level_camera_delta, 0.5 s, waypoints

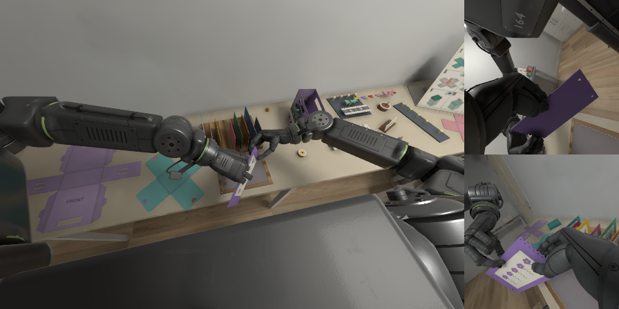R 72 412 236, -59 36 -72, -76 3 65, 16, tips 13 25 104, 18 53 105, 3 54 105, -10 54 102, -23 56 92. L 25 394 158, 39 90 19, -80 23 55, 0, tips 12 -35 104, 19 -45 105, 5 -45 105, -8 -34 48, -18 -34 44. Base. Head -12 60. Camera 1422, 0 87 50, 100 0 0

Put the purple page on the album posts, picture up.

R500500500500500500484t502515496i500491497m500491496r500500500l500501500 L500500500t501487495i500506497m500507496r500500500l500500500 B500500500 E500500
